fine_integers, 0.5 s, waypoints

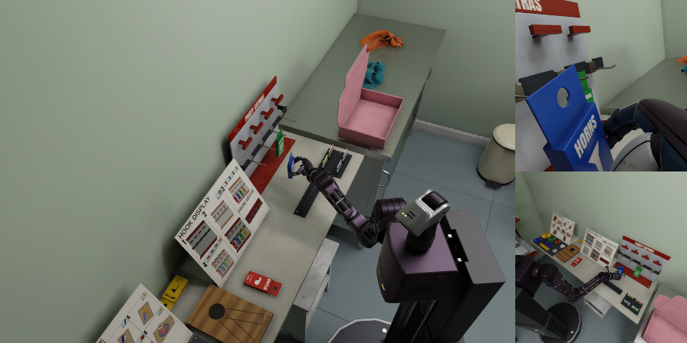R 335 -631 135, 75 -36 -56, -31 -93 18, 51, tips 12 7 104, 20 70 106, 5 70 105, -8 35 48, -18 34 44. Base. Camera 445 608 1527, 2 -66 -75, -100 4 -6
33468,-63097,13450,25153,-2820,12685,5059,1242,696,10441,1964,7012,10552,519,7018,10493,-818,3475,4764,-1804,3391,4354,0,0,0

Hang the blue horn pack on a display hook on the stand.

37145,-67564,12189,25251,-6678,12785,3572,1283,2207,10273,1878,6199,10454,471,6196,10325,-823,3487,4736,-1774,3395,4356,-4,14,1
